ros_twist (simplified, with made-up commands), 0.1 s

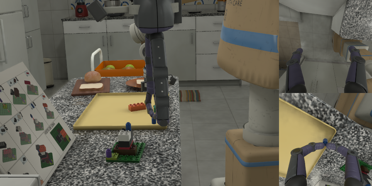R 277 -320 38, 1 0 -100, -29 96 0, 4, tips 0 -11 130, 0 9 131. L 334 424 324, 0 0 -100, 0 -100 0, 126, tips 0 75 146, 0 -74 147. Base. Camera 383 944 473, -5 -96 -26, -100 6 -4

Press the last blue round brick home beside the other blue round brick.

right_twist: {linear: {x: 0.021, y: 0.037, z: 0.167}, angular: {x: 0.00, y: -0.01, z: -0.13}}
right_gripper: {position: 0.000}
right_thumb: {thumb_x: 0.000, thumb_y: 0.000, thumb_z: 0.000}
right_index: {index_x: 0.000, index_y: 0.000, index_z: 0.000}
left_twist: {linear: {x: 0.000, y: 0.000, z: 0.000}, angular: {x: 0.00, y: 0.00, z: 0.00}}
left_gripper: {position: 0.126}
left_thumb: {thumb_x: 0.000, thumb_y: 0.000, thumb_z: 0.000}
left_index: {index_x: 0.000, index_y: 0.000, index_z: 0.000}
cmd_vel: {linear: {x: 0.000, y: 0.000}, angular: {z: 0.00}}
